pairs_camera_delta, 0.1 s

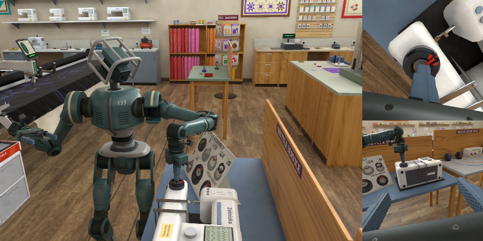R -642 89 1390, 87 22 -44, -48 13 -87, 110. L -18 241 1265, 2 95 32, 55 26 -79, 0. Base. Camera 894, -2 -94 -34

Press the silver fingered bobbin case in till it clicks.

R: position x=+1 y=+1 z=-2 rotation rx=+0.2 ry=+0.0 rz=+0.1 | L: position x=+0 y=+18 z=+6 rotation rx=+0.9 ry=+0.1 rz=+0.1 | base forward=+0 left=+0 turn_left=+0.0
